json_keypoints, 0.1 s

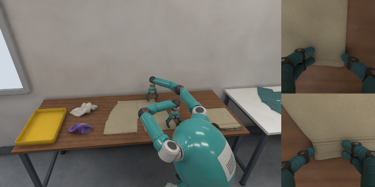R 672 -409 820, 0 0 -100, 72 70 0, 54, tips 0 -36 146, 12 35 147, -12 35 147. L 291 -185 821, 1 0 -100, -71 -70 0, 54, tips 0 36 145, 12 -35 147, -12 -35 147. Base. Camera -237 933 1877, 53 -67 -52, -78 -62 0
{"right": {"points": [671.7, -408.9, 939.9, 645.5, -435.2, 819.9, 698.9, -383.3, 819.9], "thumb": [0.0, -36.4, 145.6], "index": [11.5, 35.1, 146.9], "middle": [-11.5, 35.1, 146.9]}, "left": {"points": [290.2, -184.9, 940.6, 264.3, -211.4, 820.6, 317.5, -159.3, 820.7], "thumb": [0.0, 36.4, 145.5], "index": [11.5, -35.1, 146.8], "middle": [-11.5, -35.1, 146.8]}, "base": [0.0, 0.0, 0.000]}

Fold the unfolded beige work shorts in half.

{"right": {"points": [671.8, -409.0, 935.9, 645.5, -435.3, 815.9, 698.9, -383.4, 816.0], "thumb": [0.0, -36.4, 145.7], "index": [11.5, 35.4, 146.9], "middle": [-11.5, 35.4, 146.9]}, "left": {"points": [290.3, -184.9, 937.8, 264.2, -211.5, 817.8, 317.6, -159.3, 817.9], "thumb": [0.0, 36.5, 145.6], "index": [11.5, -35.5, 146.8], "middle": [-11.5, -35.5, 146.8]}}
